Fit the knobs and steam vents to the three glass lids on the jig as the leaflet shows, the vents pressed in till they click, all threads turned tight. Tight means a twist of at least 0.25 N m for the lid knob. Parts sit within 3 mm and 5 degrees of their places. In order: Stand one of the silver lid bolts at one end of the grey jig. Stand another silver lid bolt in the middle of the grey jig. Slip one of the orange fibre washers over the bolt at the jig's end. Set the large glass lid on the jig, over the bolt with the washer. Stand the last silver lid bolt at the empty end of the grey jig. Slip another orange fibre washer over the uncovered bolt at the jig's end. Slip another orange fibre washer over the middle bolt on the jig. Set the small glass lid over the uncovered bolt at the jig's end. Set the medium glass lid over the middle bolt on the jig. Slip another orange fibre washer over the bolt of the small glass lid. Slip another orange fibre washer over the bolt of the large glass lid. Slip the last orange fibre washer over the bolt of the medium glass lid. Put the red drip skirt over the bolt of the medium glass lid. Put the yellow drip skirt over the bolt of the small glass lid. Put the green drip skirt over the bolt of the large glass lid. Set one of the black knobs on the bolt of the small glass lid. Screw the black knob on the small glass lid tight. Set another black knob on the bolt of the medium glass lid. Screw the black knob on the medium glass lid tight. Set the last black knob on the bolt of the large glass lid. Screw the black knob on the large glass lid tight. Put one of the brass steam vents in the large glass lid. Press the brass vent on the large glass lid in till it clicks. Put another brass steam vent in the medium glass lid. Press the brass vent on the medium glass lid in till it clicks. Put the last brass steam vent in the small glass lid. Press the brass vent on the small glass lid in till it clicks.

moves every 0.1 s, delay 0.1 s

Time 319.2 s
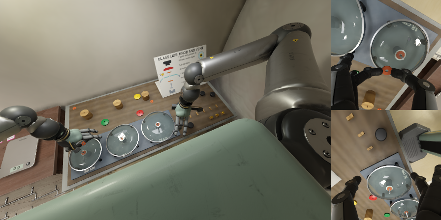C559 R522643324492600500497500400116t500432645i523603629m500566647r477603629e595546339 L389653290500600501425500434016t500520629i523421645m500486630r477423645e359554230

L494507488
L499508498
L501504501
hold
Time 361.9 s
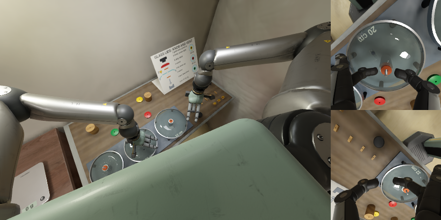C559 R543643344500600500486500401028t500476628i523602629m500522631r477600631e608542329 L465663293500600500400500505034t500527628i523407637m500476630r477406637e400558292

Lt500494499i500496496m500504499r500495495
Rt500500501 Lt500493498i500502502m500507497r500501501
Rt500495507i500496503m500506506r500499501 Li500506505m500508497r500505504
Rt500481515i500487509m500522514r500490507 L500501499i500507505r500506505
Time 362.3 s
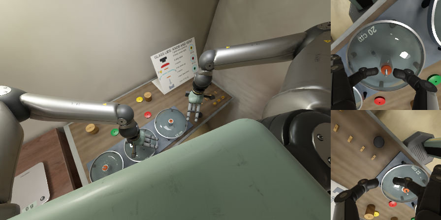C559 R543643344500600500486500401028t500476629i523602629m500522631r477600631e608542329 L465663293500600500400500505027t500523628i523401632m500479629r477402633e400558292

Rt500461517i500479513m500540516r500483511 Lt500497499i500507505r500506505
Rt500458512i500477514m500545510r500479513 Li500506504m500503500r500506504
Rt500466504i500482509r500482509 Li500507504m500503500
Rt500478498m500517498 Lt500499500i500507504
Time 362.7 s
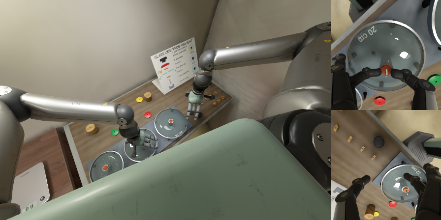C559 R543643344500600500486500401093t500446647i523584641m500557648r477586641e608542329 L465663293500600500400500505017t500519627i523408638m500484627r477409639e400558292

Ri500495502m500505499 Li500507504r500499499
Li500507504
R497501499t500500499i500497500m500498500r500497500 L500500499t500503502i500483488m500495503r500482487
R487502499500503500500t500505500i500494500m500494500r500494500 L500496499t500506502m500492503r500480485
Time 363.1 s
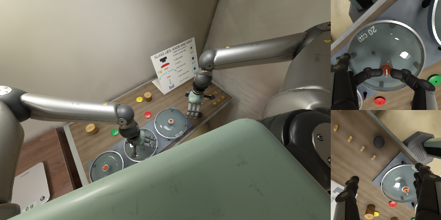C559 R543643344500600500486500401126t500426645i523574646m500574647r477574646e608542329 L465663293500600500400500505014t500518627i523416642m500486627r477416643e400558292

R481503500500505500500t500509500i500491500m500491500r500492500 L499493499r500484487
Rt500511500i500490500m500490500r500490500 Lt500504501i500493494r500492493
R497501499t500510500i500489500m500490500r500490500
Rt500508500i500489500m500489500r500489500
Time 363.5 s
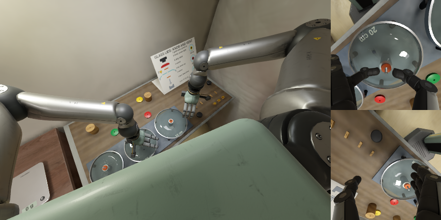C559 R538644344500600500482500402114t500433645i523565647m500565647r477566647e604542333 L465661293500600500400500505026t500523629i523398630m500479630r477399630e400557292

Rt500506500i500489500m500489500r500489500
Rt500506500i500489500m500489500r500488500
Rt500506499i500488500m500489500r500488500 Lt500499500
Rt500507499i500488500m500489500r500488500
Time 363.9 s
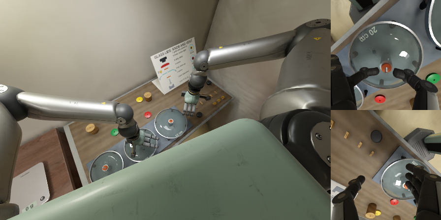C559 R538644344500600500482500402095t500441646i523554647m500554647r477554647e603542333 L465661293500600500400500505027t500524629i523398630m500479630r477397629e399557292

Rt500508499i500489500m500489500r500488500
Rt500509500i500495500m500496500r500495500
Rt500510500i500496500m500495500r500495500
Rt500510500
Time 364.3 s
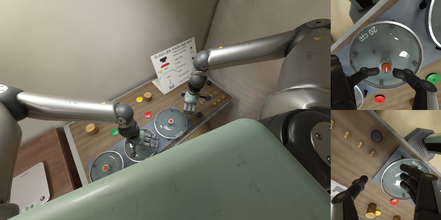C559 R538644344500600500482500402074t500449645i523540647m500541647r477540647e603542333 L465661293500600500400500505027t500523629i523398630m500479630r477397629e399557292

Rt500499500i500499500m500499500r500499500
Rt500502500i500496500m500496500r500496500
Rt500502500i500499500m500499500r500499500
Rt500505500
Rt500505500
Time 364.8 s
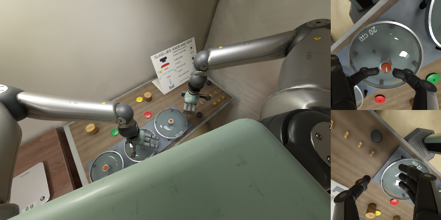C559 R538644344500600500482500402064t500456645i523537647m500537647r477537647e603542333 L465661293500600500400500505027t500523629i523398630m500479630r477397629e399557292

R491502499500502500500t500501500m500499500 L499496499
R479503500500505500500t500504500i500498500m500498500r500498500 L499490499
R467504500500508500500t500502500i500501500m500500499r500501500 L495484497
R458506501500510500500m500501500 L490480494
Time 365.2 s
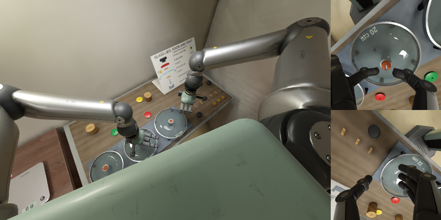C559 R532645344500600500477500403060t500459645i523537647m500537647r477537647e599542336 L464658293500600500400500505027t500523629i523398630m500479630r477397629e399555292

R453507501500511500500i500501500m500501500r500501500 L477479489
R451508500500512500500e450504518 L463481483
R450508500500514500500e450504515 L454485479e457482463
R451507500501514500500e452506511 L452487479e458483457
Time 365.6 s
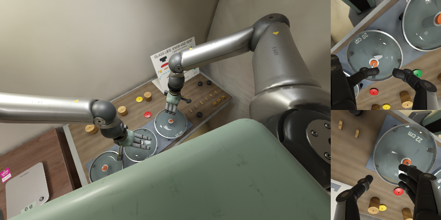C559 R512647345500600499460500408060t500460645i523537647m500537647r477537647e580542344 L453647288500600500400500505027t500523629i523398630m500479630r477397629e389547284

R452510500501514501500e452508508 L452488479e458486449
R455514501500514501500 L452493478e462491444
R458515502500511500500 L452494479
R462518501500508500500 L452494479
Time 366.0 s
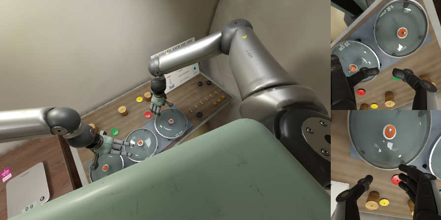C559 R492652346500600500442500419060t500460645i523537647m500537647r477537647e559547349 L432644280500600500400500505027t500523629i523398630m500479630r477397629e370542263

R464520500501506501500 L451496478
R467522500501505501500 L453500478
R471523501500505500500 L458501482e490502440
R475523501500504500500 L466502485
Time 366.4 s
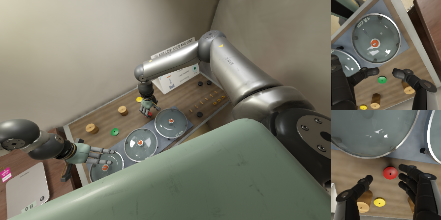C559 R476661347500600500434500425060t500460645i523537647m500537647r477537647e543554348 L411642271501600500400501505027t500523629i523398630m500479630r477397629e359543232

R484519501501503501500 L480502491
R495514500 L493502496
R501508500 L500500499
hold
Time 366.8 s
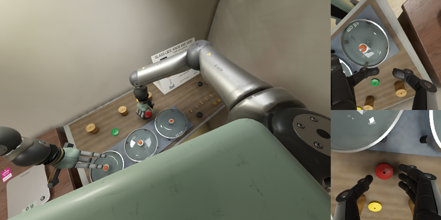C559 R470669348500600500432500427060t500460645i523537647m500537647r477537647e535560346 L403643268500600500400500505027t500523629i523398630m500479630r477397629e358544218

hold
hold
hold
R501501500
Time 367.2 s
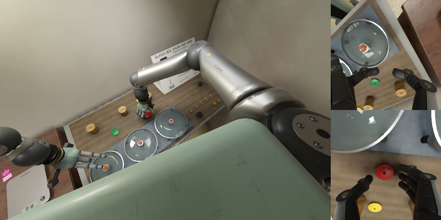C559 R470669348500600500432500427060t500460645i523537647m500537647r477537647e535561346 L403643268500600500400500505027t500523629i523398630m500479630r477397629e358544218

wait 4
L502500500
R502500500 L502500501
hold
hold
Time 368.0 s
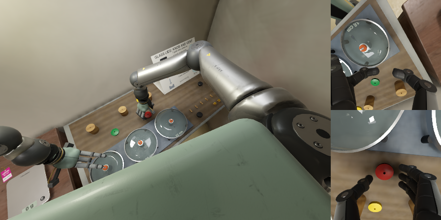C559 R470669348500600500432500427060t500460645i523537647m500537647r477537647e535561346 L403643269500600500400500505027t500523629i523398630m500479630r477397629e358544219

R501501499
hold
R501502499
R501505500
R501509501
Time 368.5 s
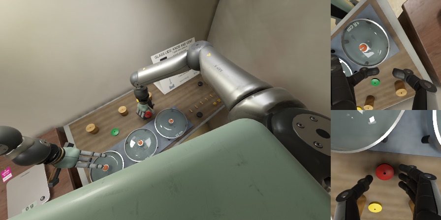C559 R470669348500600500432500427060t500460645i523537647m500537647r477537647e535561346 L403643269500600500400500505027t500523629i523398630m500479630r477397629e358544219

R501510501
R501509501
R501505501500500500500
R501502500
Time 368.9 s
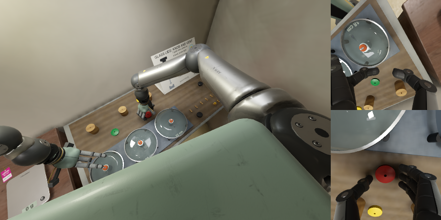C559 R471673348500600500432500427060t500460645i523537647m500537647r477537647e534563345 L403643269500600500400500505027t500523629i523398630m500479630r477397629e358544219

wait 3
R500502499
R500504499
R501505499
R501505499
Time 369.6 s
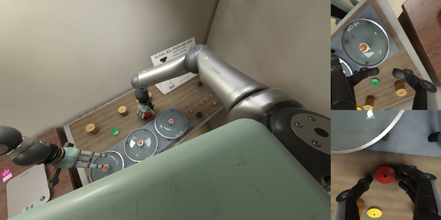C559 R470674348500600500432500427060t500460645i523537647m500537647r477537647e533564345 L403643269500600500400500505027t500523629i523398630m500479630r477397629e358544219

R501505500
R501504500
hold
hold
